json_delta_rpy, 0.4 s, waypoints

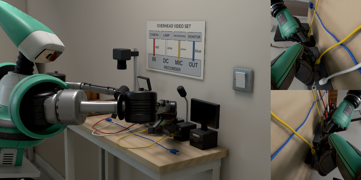R 667 -110 890, 69 -2 -72, 5 100 2, 2, tips 17 35 107, 19 58 107, 7 45 62, -10 43 56, -22 42 51. L 667 21 889, 69 4 -72, -7 100 -1, 2, tips 19 -35 106, 19 -58 106, 7 -45 63, -10 -42 56, -22 -42 51. Base. Camera -298 -1301 1351, 53 83 -18, 84 -54 0

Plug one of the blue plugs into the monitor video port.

{"right": {"position": {"x": -12.5, "y": 0.7, "z": 11.0}, "rotation": {"roll": 0.0, "pitch": 0.1, "yaw": 0.0}, "grip": 0.12, "thumb": {"thumb_x": 0.1, "thumb_y": -6.3, "thumb_z": 0.0}, "index": {"index_x": -1.2, "index_y": 7.5, "index_z": -0.1}, "middle": {"middle_x": 0.0, "middle_y": -1.0, "middle_z": 7.0}, "ring": {"ring_x": 0.0, "ring_y": 0.0, "ring_z": 4.0}, "little": {"little_x": 1.0, "little_y": -2.0, "little_z": 5.0}}, "left": {"position": {"x": -9.9, "y": 0.7, "z": 9.4}, "rotation": {"roll": 0.1, "pitch": 0.1, "yaw": 0.1}, "grip": 0.11, "thumb": {"thumb_x": -1.0, "thumb_y": 6.0, "thumb_z": 0.2}, "index": {"index_x": -0.8, "index_y": -6.4, "index_z": 0.9}, "middle": {"middle_x": 0.0, "middle_y": 0.0, "middle_z": 6.0}, "ring": {"ring_x": 0.0, "ring_y": 1.0, "ring_z": 4.9}, "little": {"little_x": 0.0, "little_y": 2.0, "little_z": 5.0}}, "base": {"forward": -0.2, "left": 0.0, "turn_left": 0.0}}
